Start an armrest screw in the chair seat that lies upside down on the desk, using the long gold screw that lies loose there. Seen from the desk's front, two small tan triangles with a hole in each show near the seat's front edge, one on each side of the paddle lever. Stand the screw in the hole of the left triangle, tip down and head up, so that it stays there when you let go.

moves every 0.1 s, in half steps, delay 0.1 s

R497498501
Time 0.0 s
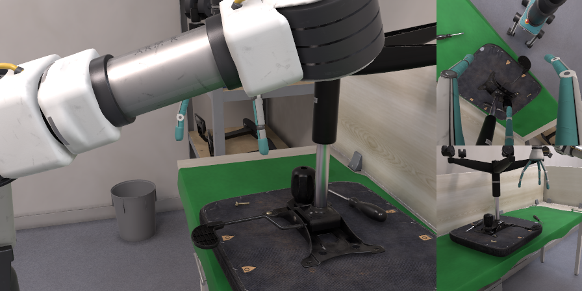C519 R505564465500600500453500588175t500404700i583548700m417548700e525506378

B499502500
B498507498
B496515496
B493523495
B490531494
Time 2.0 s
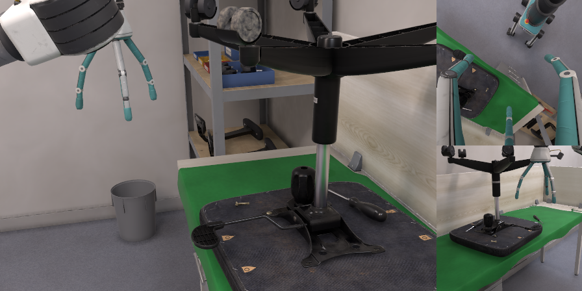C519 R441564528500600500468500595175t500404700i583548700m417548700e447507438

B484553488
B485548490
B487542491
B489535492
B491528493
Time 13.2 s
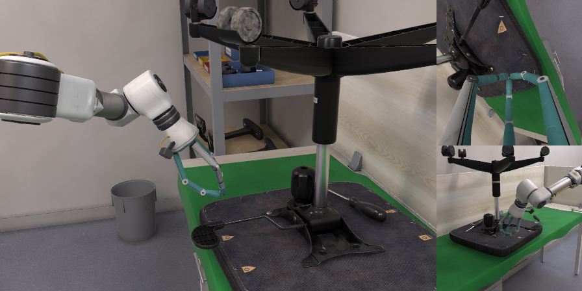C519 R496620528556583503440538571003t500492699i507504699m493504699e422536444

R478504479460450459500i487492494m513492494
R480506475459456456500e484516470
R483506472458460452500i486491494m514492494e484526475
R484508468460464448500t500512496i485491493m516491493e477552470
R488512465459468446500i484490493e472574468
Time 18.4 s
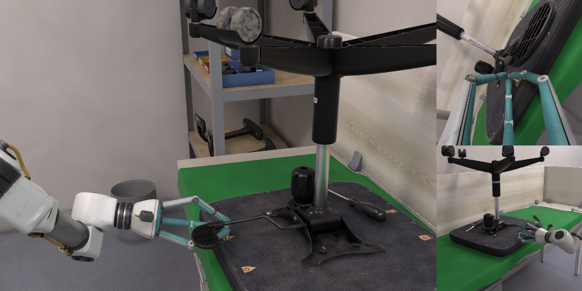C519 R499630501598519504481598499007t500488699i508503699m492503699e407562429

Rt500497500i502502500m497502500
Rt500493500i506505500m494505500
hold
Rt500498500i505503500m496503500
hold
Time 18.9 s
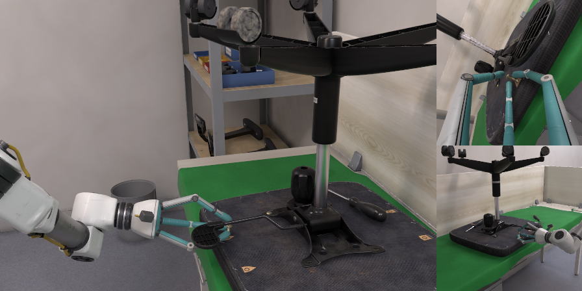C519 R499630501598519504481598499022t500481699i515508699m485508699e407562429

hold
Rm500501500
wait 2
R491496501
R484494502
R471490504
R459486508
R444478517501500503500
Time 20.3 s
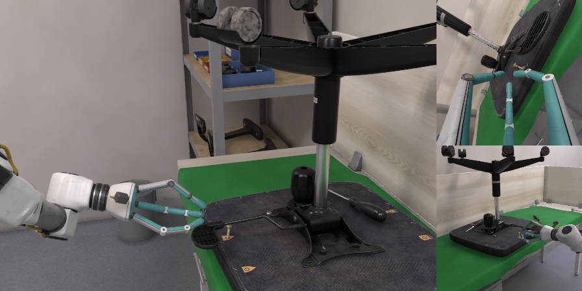C519 R483621508596529504471596499023t500482699i516509699m485509699e407559426

R465448540499500513500
R475460531
R486474520
hold
hold
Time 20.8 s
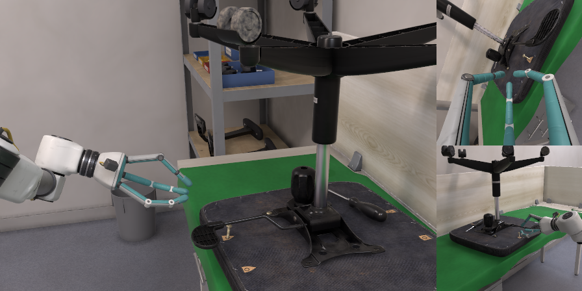C519 R477612515593536504464593498023t500482699i516509699m485509699e409557428

hold
hold
hold
hold
hold
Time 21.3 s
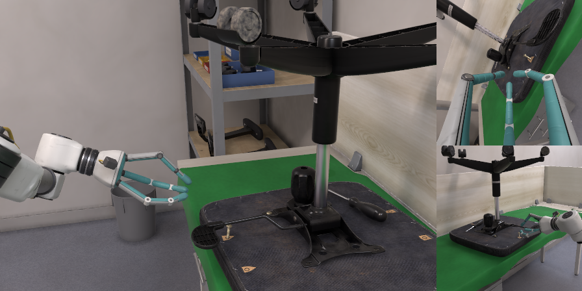C519 R477612515593536504464593499023t500482699i516509699m485509699e409557428

hold
hold
hold
hold
hold
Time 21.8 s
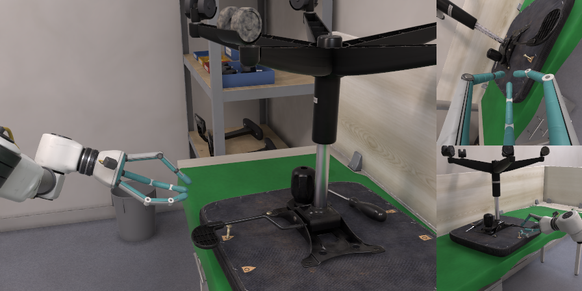C519 R477612515593536504464593499023t500482699i516509699m485509699e409557428

done
